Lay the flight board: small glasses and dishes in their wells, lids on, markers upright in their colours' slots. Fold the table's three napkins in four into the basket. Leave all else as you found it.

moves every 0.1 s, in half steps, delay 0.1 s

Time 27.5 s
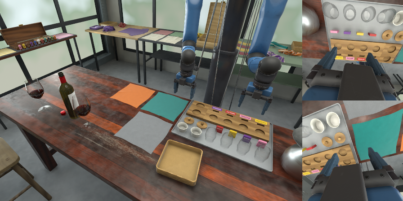C536 R549639457500600500420500559094e566593534 L625632414500600500420500559094e653596484

hold
L492502499
L478506497500498500493
L460512492500496500500
L440518489500496500487
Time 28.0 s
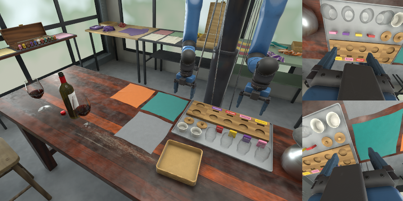C536 R549639457500600500420500559094e565593534 L621633413500600500419500558089e653596484

L426520487500494500500
L421522487500494500494
L418524486498494501500
L418524486498494501495
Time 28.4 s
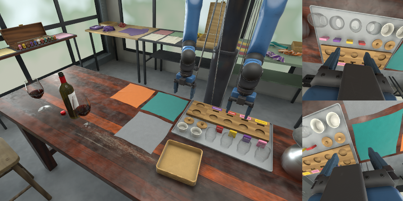C536 R549639457500600500420500559094e565593534 L605638410501600500417501555075e647595477

L419530485501494502500
L423540487501494502500
L434548489
L448554491498498501500
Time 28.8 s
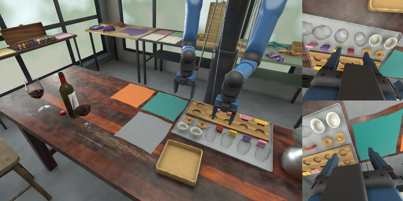C536 R549639457500600500420500559094e565593534 L588646407501600501414500551070e638591470

L464548494
L478534497500500503497
L490520497500500503497
L497508500
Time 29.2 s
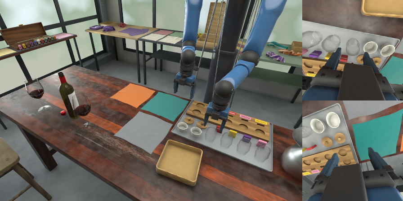C536 R549639457500600500420500559094e565593534 L580655406500600500414500551070e633589466

hold
hold
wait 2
L500508500
L500518500
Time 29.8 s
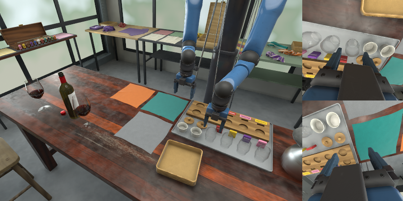C536 R549639457500600500420500559094e565593534 L580656406500600500414500551067e632589466

L500528500
L500534500
L500536500
L502534499
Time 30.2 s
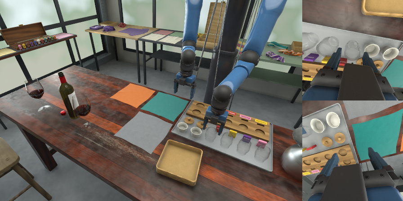C536 R549639457500600500420500559094e565593534 L580662406500600500414500551067e632588465

L502534499
L500534500
L500528500
L501522502
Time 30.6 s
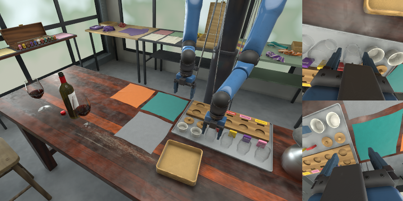C536 R549639457500600500420500559094e565593534 L580670405500600500414500551067e630587463

L501512502
hold
hold
L500500500500500500495
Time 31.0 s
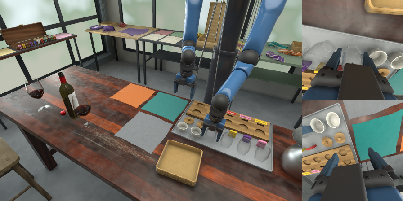C536 R549639457500600500420500559094e565593534 L580673406500600500414500551067e629586462

hold
L500498500
hold
L501500502500500500495
hold
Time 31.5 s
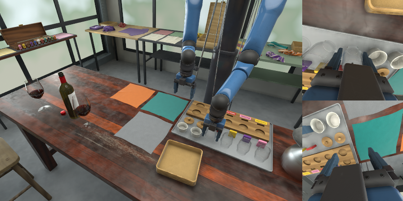C536 R549639457500600500420500559094e565593534 L580673405500600500414500551057e629586462

L500500500500500500495
hold
hold
hold
L500488500
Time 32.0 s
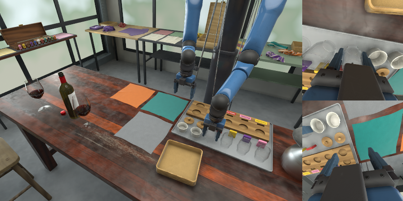C536 R549639457500600500420500559094e565593534 L580673406500600500414500551057e629586462

L500472500
L500458500500500500505
L502448503
L504446509
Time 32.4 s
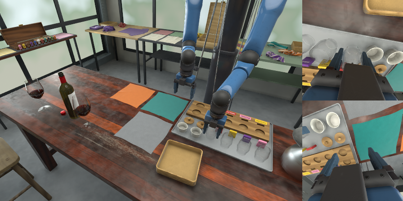C536 R549639457500600500420500559094e565593534 L580666405499600500414500551057e631588464

L508452521
L515466541
L525482561
L532494573
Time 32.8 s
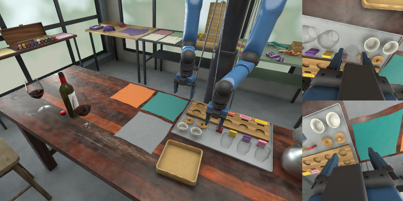C536 R549639457500600500420500559094e565593534 L583657412499600500414500551057e635591470

R501498502 L533498578
L532500581
L534500579
L533500578
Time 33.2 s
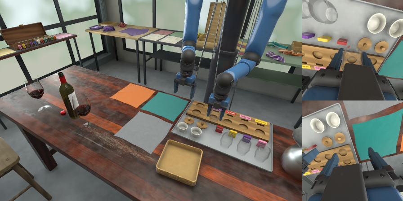C536 R549639457500600500420500559094e565593534 L590656430500600500414500551057e646596484

L532502573
L525512561
L519524546
L512532526
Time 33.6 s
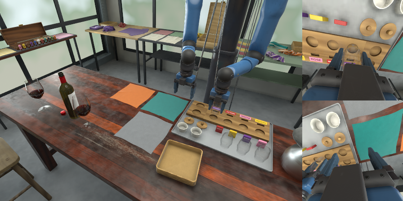C536 R549639457500600500420500559094e565593534 L596658444500600500414500551057e657597495

L504538512
L501536504
L501526502
L500514500
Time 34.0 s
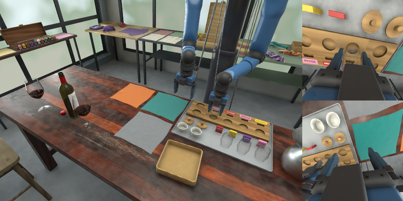C536 R549639457500600500420500559094e565593534 L597666447500600500414500551057e660597496

hold
L500498500
hold
hold
L500502500
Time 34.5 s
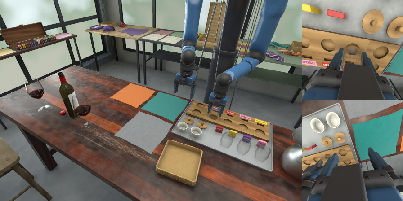C536 R549639457500600500420500559094e565593534 L597667447500600500414500551057e659597496

L500506500
L500506500
L500506500
L500506500
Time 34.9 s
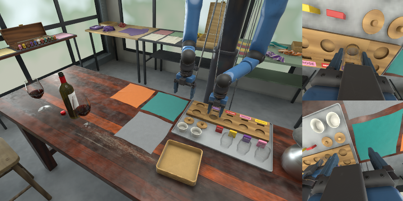C536 R549639457500600500420500559094e565593534 L597668447500600500414500551057e659597496

L500506500
L500506500
L500506500
L501506502
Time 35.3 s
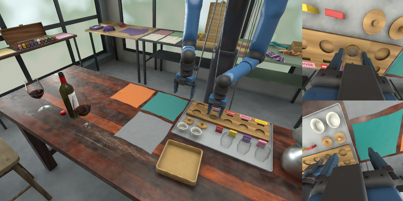C536 R549639457500600500420500559094e565593534 L597670447500600500414500551057e659597496

L501506502
L501506502
L500498500
hold
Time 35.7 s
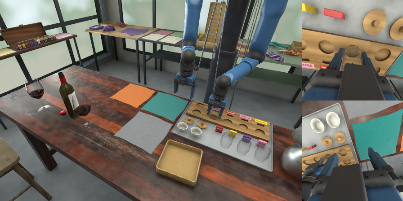C536 R549639457500600500420500559094e565593534 L597671447499600500414500551057e659597496

L500500500
hold
hold
hold
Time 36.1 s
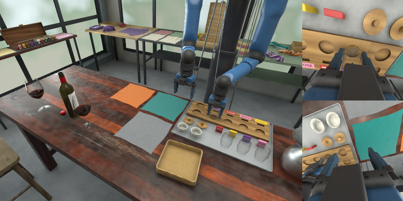C536 R549639457500600500420500559094e565593534 L597671447500600500414500551057e659597496

L501500502500500500511
hold
hold
hold
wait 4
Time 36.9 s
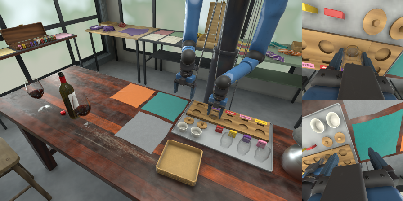C536 R549639457500600500420500559094e565593534 L597671447499600500414500551057e659597496

hold
hold
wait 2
L500486500
L500472500
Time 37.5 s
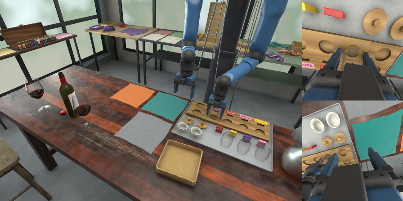C536 R549639457500600500420500559094e565593534 L597671447500600500414500551068e659597496

L500458500
L500446500
L499438498
L498440491
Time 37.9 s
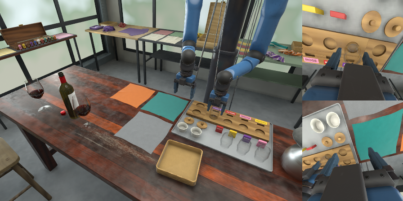C536 R549639457500600500420500559094e565593534 L597662447499600500414500551068e660597497

L500454470
L500470446
L499486428
L499496418
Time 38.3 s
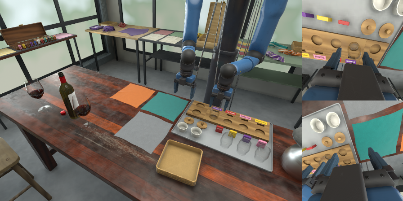C536 R549639457500600500420500559094e565593534 L597652441499600500414499551068e657597494

L500500416
L498502417499500498500
L499502418
L501500417
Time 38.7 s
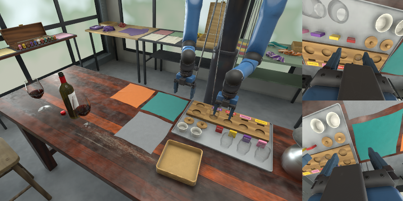C536 R549639457500600500420500559094e565593534 L597652422500600501414500551068e648596484

L500500416
L499502418
L501510430
L500518446
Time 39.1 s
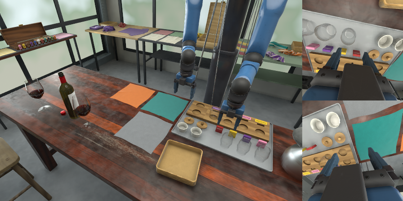C536 R549639457500600500420500559094e565593534 L597652404500600500414500551068e641592470

L499530468
L501538487
L500544497
L500544500
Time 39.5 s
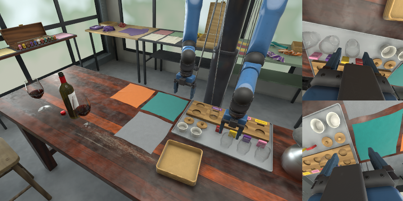C536 R549639457500600500420500559094e566593534 L597659396500600500414500551068e638589463

L500544500
L500544500
L500538500
L500528500
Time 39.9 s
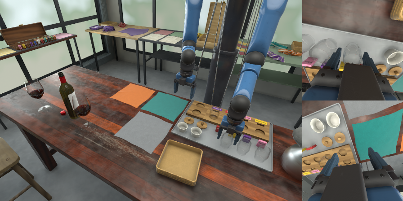C536 R549639457500600500420500559094e566593534 L597669395500600500414500551068e637588461

L500514500
hold
hold
L501500502500500500495
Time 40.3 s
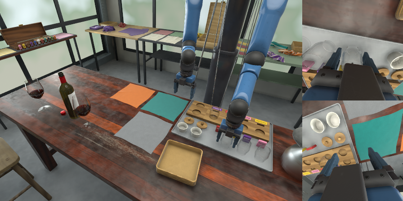C536 R549639457500600500420500559094e565593534 L597673395500600500414500551068e636587460

hold
hold
hold
L500498500500500500495
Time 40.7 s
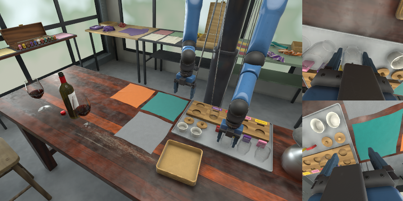C536 R549639457500600500420500559094e565593534 L597673396500600500414500551063e636588460

hold
L500500500500500500495
L500500500
L500500500500500500495
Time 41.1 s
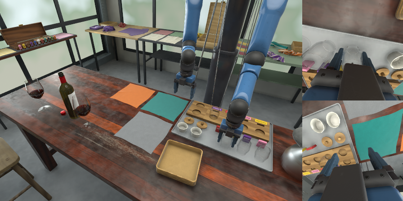C536 R549639457500600500420500559094e565593534 L597673395500600500414500551057e636588460

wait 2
L500488500
L500472500
L500458500
L501448504
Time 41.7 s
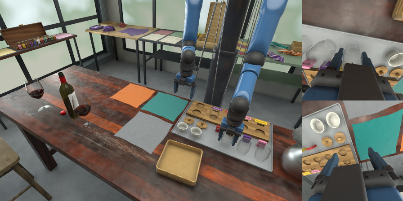C536 R549639457500600500420500559094e565593534 L597669395500600500414500551057e637588461

L506446511
L510452520
L518468541
L526482563
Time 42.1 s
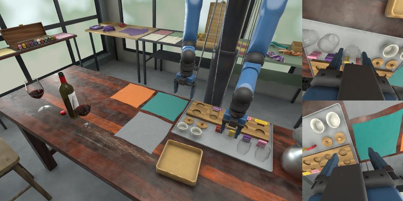C536 R549639457500600500420500559094e565593534 L599658399500600500414500551057e640590466

L535492574
L537498580
L537500580
L535500578
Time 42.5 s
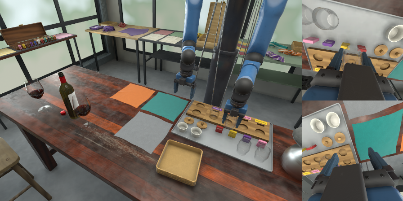C536 R549639457500600500420500559094e565593534 L606656415500600500414500551057e648595481

L534502577
L533504572
L526514558
L518526541
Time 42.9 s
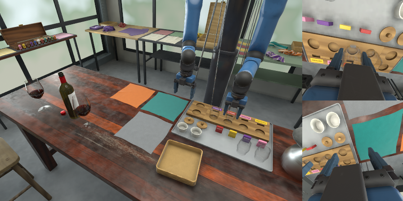C536 R549639457500600500420500559094e565593534 L614657432500600500414500551057e658597496

L509534523
L506538511
L502534503
L501528502
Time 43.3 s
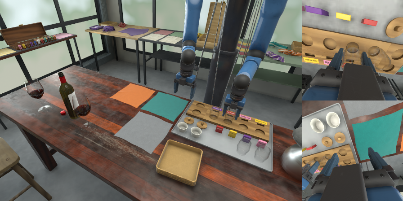C536 R549639457500600500420500559094e565593534 L616665436500600500414500551057e662597501

L500514500
hold
L500498500
hold
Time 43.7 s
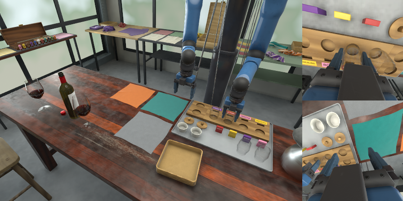C536 R549639457500600500420500559094e565593534 L616668436500600500414500551057e662597500

L500500500
L500502500
L500506500
L500506500
L500506500
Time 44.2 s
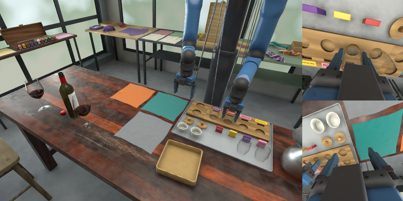C536 R549639457500600500420500559094e565593534 L616669436500600500414500551057e661597500

L500506500
L500506500
L500506500
L500506500
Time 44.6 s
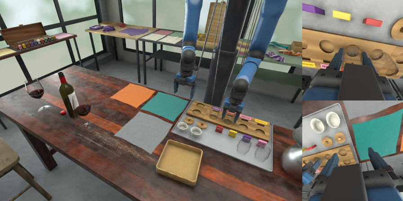C536 R549639457500600500420500559094e565593534 L616670436500600500414500551057e661597500

L500506500
L500498500
hold
L500500500
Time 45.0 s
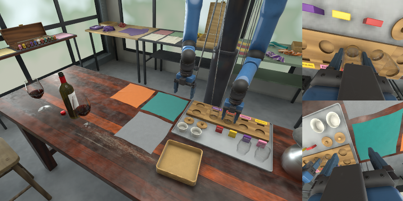C536 R549639457500600500420500559094e566593534 L616671436500600500414500551057e661597500

hold
hold
hold
L500500500500500500511
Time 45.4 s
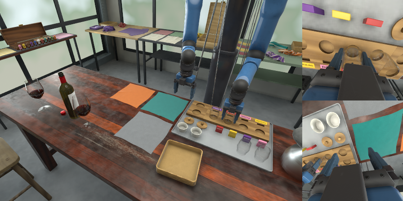C536 R549639457500600500420500559094e565593534 L616671436500600500414500551057e661597500

hold
hold
hold
hold
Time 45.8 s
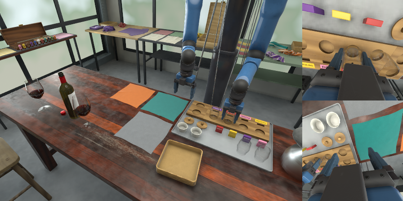C536 R549639457500600500420500559094e565593534 L616671436500600500414500551063e661597500

hold
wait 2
L498486501
L498472501
L500458500
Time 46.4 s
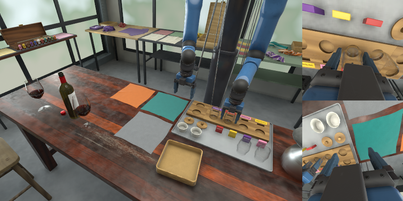C536 R549639457500600500420500559094e565593534 L615670436500600500414500551068e661597500

L501446502
L502440499
L500442493
L499454471
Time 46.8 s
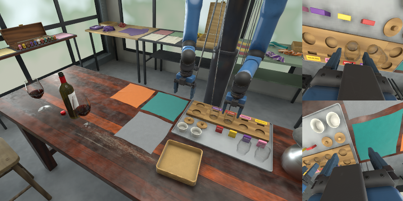C536 R549639457500600500420500559094e565593534 L616658436500600500414500551068e662597501

L499468448
L499484428
L498498420
L497502415
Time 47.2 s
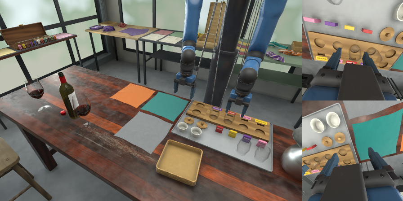C536 R549639457500600500420500559094e566593534 L615651426500600500414500551068e657597494

L498502417
L498500417
L498500417
L498500417
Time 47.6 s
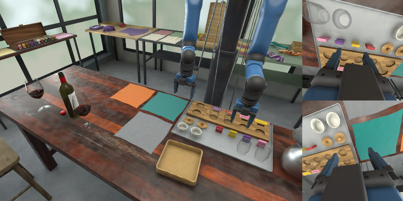C536 R549639457500600500420500559094e566593534 L615652407500600501414500551068e650595479

L498502420
L499510431
L499520448
L499530468
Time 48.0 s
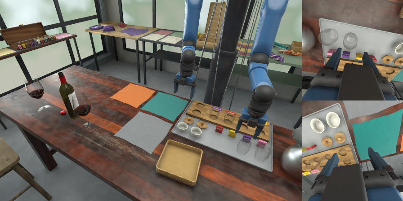C536 R549639457500600500420500559094e565593534 L615653390500600501414500551068e645591464

L499538486
L500542497
L500544500
L500546500
